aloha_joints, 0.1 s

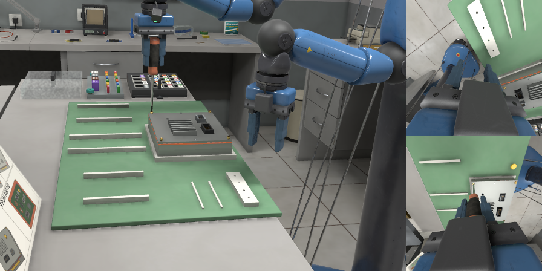R joints -13 33 78 0 -111 94, 604 -100 1067, 0 -1 -100, -99 -15 0, 30. L joints 10 -4 112 0 -107 40, 400 270 968, 0 0 -100, 76 -65 0, 50. Torso joints 832. Base. Camera 761 1238 1342, -21 -92 -34, -98 20 5
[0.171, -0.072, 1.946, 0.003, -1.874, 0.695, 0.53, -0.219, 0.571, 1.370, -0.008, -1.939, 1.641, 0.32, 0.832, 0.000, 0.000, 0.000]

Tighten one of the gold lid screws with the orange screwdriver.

[0.171, -0.074, 1.948, 0.003, -1.874, 0.695, 0.53, -0.217, 0.566, 1.380, -0.007, -1.942, 1.142, 0.01, 0.832, 0.000, 0.000, 0.000]
